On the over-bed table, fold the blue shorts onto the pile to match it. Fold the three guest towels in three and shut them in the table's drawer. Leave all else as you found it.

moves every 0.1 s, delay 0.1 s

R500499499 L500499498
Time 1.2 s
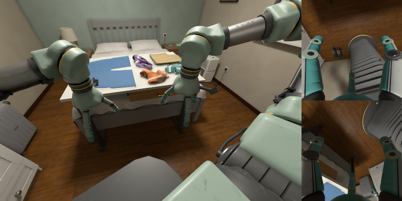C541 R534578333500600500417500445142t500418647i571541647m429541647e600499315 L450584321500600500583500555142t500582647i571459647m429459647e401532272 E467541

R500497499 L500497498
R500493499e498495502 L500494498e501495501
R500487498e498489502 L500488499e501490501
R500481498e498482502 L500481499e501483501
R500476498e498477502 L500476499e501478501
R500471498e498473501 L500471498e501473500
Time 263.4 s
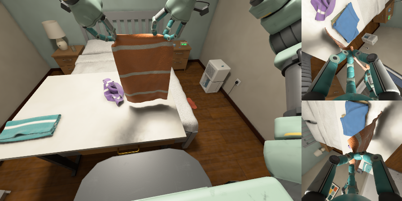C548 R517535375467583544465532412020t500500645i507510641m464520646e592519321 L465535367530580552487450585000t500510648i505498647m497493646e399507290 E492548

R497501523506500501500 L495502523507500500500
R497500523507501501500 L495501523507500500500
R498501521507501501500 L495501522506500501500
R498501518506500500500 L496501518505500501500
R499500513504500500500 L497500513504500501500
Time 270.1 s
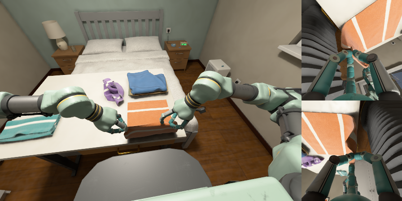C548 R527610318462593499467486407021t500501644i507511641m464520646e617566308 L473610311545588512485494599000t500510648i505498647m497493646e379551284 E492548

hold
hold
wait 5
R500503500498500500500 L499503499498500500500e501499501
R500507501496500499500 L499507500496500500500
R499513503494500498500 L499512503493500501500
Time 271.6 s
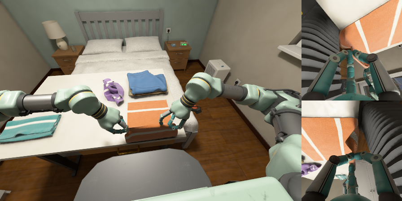C548 R526618321466593489466477409021t500501644i507511641m464520646e614570310 L473618313544590501486506599000t500510648i505498647m497493646e382554288 E492548

R499516510493500497500 L498516510491500501500
R498515512492499497500 L498515511492500501500
R498515514493499496500 L498515513492500500500
R498515515493499496500 L498515514492500500500
R498514515493500497500 L498515515492500500500
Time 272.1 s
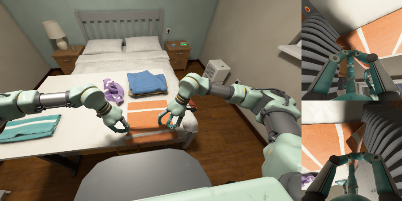C548 R526626326470593477466467412022t500501644i507511641m464520646e609573313 L472625317543589488486519597000t500510648i505498647m497494646e386558291 E492548

R498514515492500497500 L498514515492500500500
R498514515493500497500 L498514515493501501500
R498514516493499497500 L498514515493501501500
R498514516494499497500 L498514514493501501500
R497513516494499497500 L497513514493500502500
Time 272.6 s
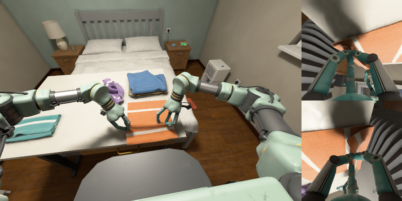C548 R525632332475591466464459416022t500501644i507511642m464520646e601574318 L472632324543588477487531594000t500509648i505499647m497494646e393562296 E492548

R497513515494500497500 L498513515493501502500
R497512515494500497500 L498512515493501502500
R498510513495500498500 L498510513494501502500
R499507510496499498500 L499507510496501501500
R500503505 L499504505498500501500
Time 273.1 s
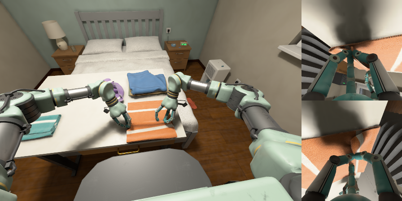C548 R524638339479588457463452420022t500502644i507511642m464520646e592575322 L470638331540585467487541590000t500509648i505499647m497494646e401565301 E492548

hold
R500499499
hold
hold
hold
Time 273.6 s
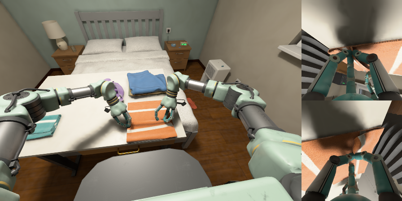C548 R524639341480587456463451421022t500502644i507511642m464520646e589575323 L470640332540585466487542590000t500509648i505499647m497494646e403566302 E492548

hold
hold
R500500498
hold
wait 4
R501498500t500501495i502493501m516491500 Lt500470479i467517468m530521470
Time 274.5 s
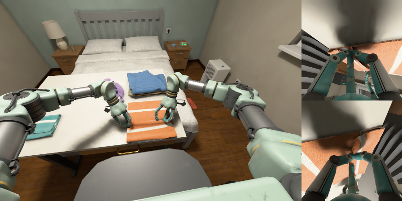C548 R524640341480587456463451421022t500502644i507511642m464520646e589575323 L470640332540585466487542590000t500509648i505499647m497494646e403565302 E492548

Rt500465502i520502506m514493500 L500498500t500481487i478511480m519515482
R501498501501500500500t500458504i523506507m511494500 L500498501501500500500t500502496i500498495m497502496
R500498501502500500500t500474504i514505504 L500498501t500516499i515490499m482493500
R500497502t500497501i503502500 L500498501502500500500t500517500i518488500m479492501
R500497502502500500500t500506500i490495497m506497498 L499498501502500500500t500515501i517489502
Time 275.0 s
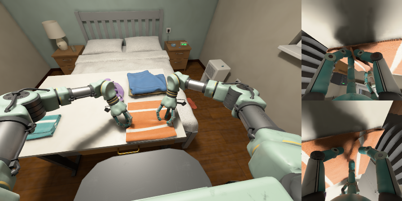C548 R524640341480588457463452420041t500470645i525514648m477513647e589575323 L470640333540585466487542590014t500518646i512494645m489492645e403565302 E492548

R500498502502500500500t500515496i478488490m517490492 L499497502502500500500t500505500i508495501m492497501
R500498501t500523490i469483482m527484483 L499498502502500501500i502499501
R500498501502500500500t500497502i506504502m495503502 L500497502502500501500
R500497502t500489505 L500498501t500499500
R500498501502500500500 L500498501502500500500
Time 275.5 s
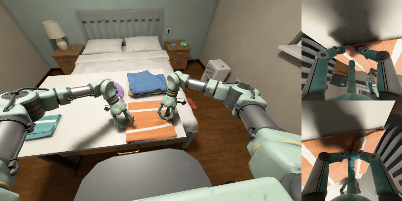C548 R524639343480589459463454419011t500483643i509504641m489506641e590574323 L470639334539587469486539591037t500527646i523487647m477487646e403565302 E492548

R500498501
hold
hold
L500498499
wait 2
R500498503503500501500t500492500i508505500m492504500 L499498503502500500500t500509500i507496499m493495500
R500498507505500501500t500490500i509505500m491505500 L499498507505500501500t500510500i508495499m492495500
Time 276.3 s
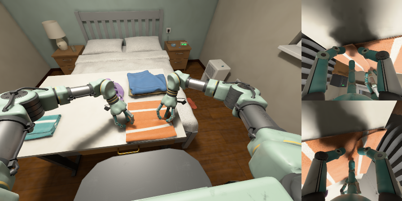C548 R524639343480590460463455418035t500474647i522513646m478513646e590574323 L470639335539587470486538592037t500526646i523487647m477487646e402564302 E492548

R501497514509501502500 L498497514509500501500i507496500
R501496518511501502500 L498497518511500502500
R501496521512500502500i502501500 L498496521512499502500
R500495521511500502500 L499496521510497502500
R500495520510500502500 L499495521507493502500
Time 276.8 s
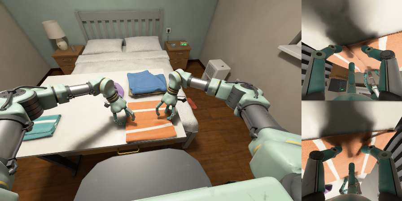C548 R524638350478593471464465414055t500464647i531518646m469518646e592573322 L469638341537591480486526595055t500536646i531482647m469482646e402563302 E492548

R500495520508501502500 L499495521504489502500
R500495520506501502500 L500494522502487503500
R500494520506500502500 L501494522501486503500
R499493519506500502500 L501493522501486503500
R499492518506500502500 L501493522501486502500
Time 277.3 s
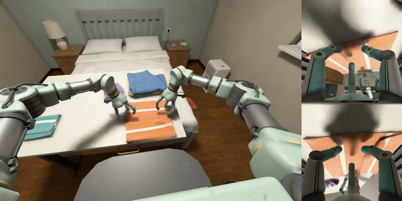C548 R524637360475595482464474410056t500464647i531518646m469518646e591572323 L469637352536593492471519594055t500536646i531482647m469482646e405561304 E492548

R499492518506500503500 L502492521501486502500
R499491518506500503500 L502491521501486502500
R499491517506500502500 L503491521501486503500
R499491516506500502500 L504491521501487503500
R499492513505500502500 L504492517501489502500
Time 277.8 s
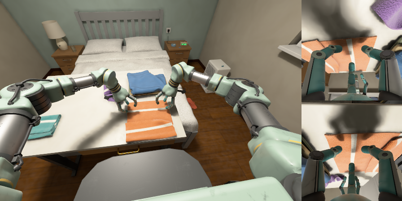C548 R523634369471595491465480408056t500464647i531518646m469518646e590571324 L469634362533594500451517585055t500536646i531482647m469482646e409560307 E492548

R499493510504500502500 L502493513501491502500
L501495507
hold
R500498499
hold
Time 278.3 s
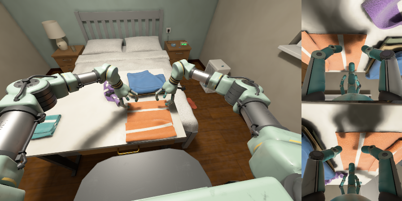C548 R523632373469595496466484407056t500464647i531518646m469518646e590570324 L470632368530595505441515579055t500536646i531482647m469482646e413558309 E492548

hold
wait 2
R502497495499503500500
R504495490497507501500
R508493484494512503500
R510492479492515504500
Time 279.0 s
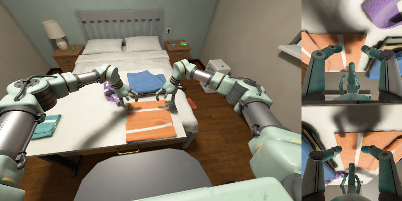C548 R524631371468595495461482410056t500464647i531518646m469518646e591570323 L470632368530595505441515579055t500536646i531482647m469482646e413558308 E492548

R512492477491517505500
R512493476491518505500
R512493477491518505500
R511495476490518505500
R511496477490518505500
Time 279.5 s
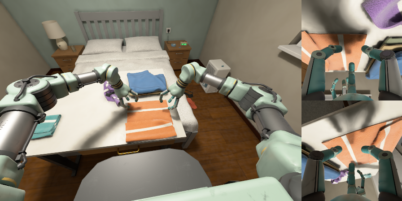C548 R529628362460591492441468426056t500464647i531518646m469518646e602573317 L470632368530595505441515579055t500536646i531482647m469482646e413558309 E492548

R511497477490518505500
R511498477491517505500
R511498477491517505500
R510498477491517505500
R510499478491518504500
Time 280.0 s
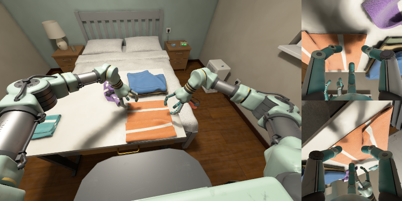C548 R534628353451587492427454449056t500464647i531518646m469518646e612576309 L470632368530595505441515579055t500536646i531482647m469482646e413558309 E492548

R509501477491516504500
R507504476492515504500
R504507475492514504500
R502511474492514504500
R499514474492514504500
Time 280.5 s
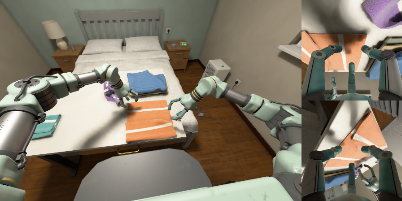C548 R537629343444583494421444475056t500464647i531518646m469518646e621579299 L470632368530595505441515579055t500536646i531482647m469482646e413558309 E492548

R498517474493514504500
R497515477494512503500
R498512482496509503500
R498506490
R499502495499502501500
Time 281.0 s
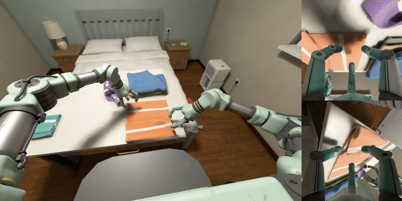C548 R537636334439579497421439495056t500464647i531518646m469518646e626584290 L470632368530595505441515579055t500536646i531482647m469482646e413558309 E492548

R499499498
hold
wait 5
R496499499
R494500498
R491500498
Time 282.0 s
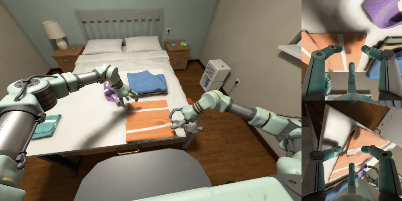C548 R536636333438579497421438496056t500464647i531518646m469518646e626584289 L470632368530595505441515579055t500536646i531482647m469482646e413558309 E492548

R489500497
R488500497
R487500497
R487500498
R486499497
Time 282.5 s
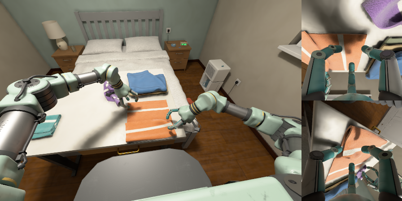C548 R532637333438579497421438496056t500464647i531518646m469518646e624586291 L470632368530595505441515579055t500536646i531482647m469482646e413558309 E492548

R486499497
R486498497
R487498497
R489498497
R492498499
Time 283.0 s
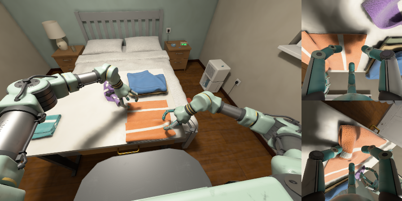C548 R526637332438579497421438496056t500464647i531518646m469518646e620588294 L470632368530595505441515579055t500536646i531482647m469482646e413558309 E492548

R494497500
R496494501
R497491500
R498488500
R498486500
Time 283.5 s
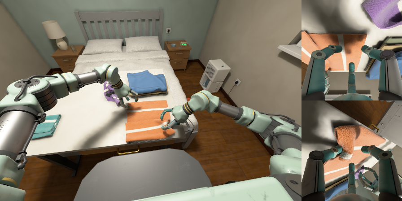C548 R524636332438579497421438496056t500464647i531518646m469518646e619589295 L470632368530595505441515579055t500536646i531482647m469482646e413558309 E492548

R498484501
R498483501
R498485500
R498488500
R498492499
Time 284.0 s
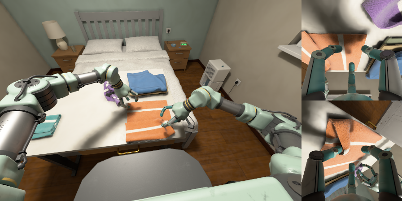C548 R523630333439579497421438496056t500464647i531518646m469518646e619586297 L470632368530595505441515579055t500536646i531482647m469482646e413558309 E492548

R499495499
hold
hold
hold
R498501499
R497504498
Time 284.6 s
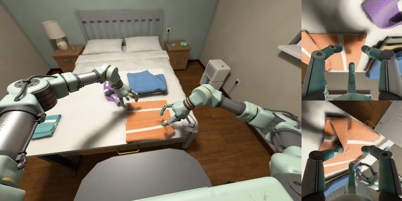C548 R523628333438579497421438496056t500464647i531518646m469518646e619586297 L470632368530595505441515579055t500536646i531482647m469482646e413558309 E492548

R496508498500499499500
R496509499
R496510501
R496509503
R496509506
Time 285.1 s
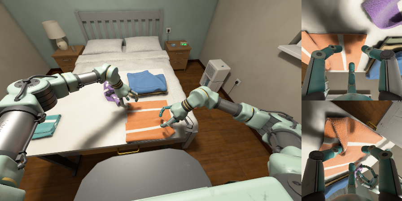C548 R522632333439579496421439495056t500464647i531518646m469518646e618588298 L470632368530595505441515579055t500536646i531482647m469482646e413558309 E492548

R496507508
R496504509
R498501510
R499499511
R500499511
